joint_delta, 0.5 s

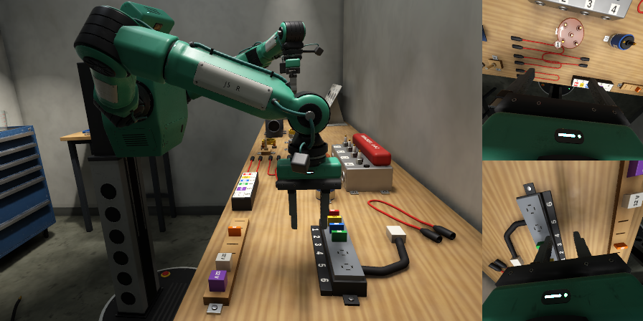R joints -51 124 25 77 119 -66 -88, 607 -580 99, 0 1 -100, -100 -1 0, 44. L joints 109 18 -89 86 -72 98 -111, 588 18 297, 0 0 -100, 0 -100 0, 110. Torso joints 621. Base. Camera 581 -1149 377, -16 95 -26, 99 15 -7

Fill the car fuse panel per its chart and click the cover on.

R719342364613371443496500 L499500499499499499499500 T501 B500500500
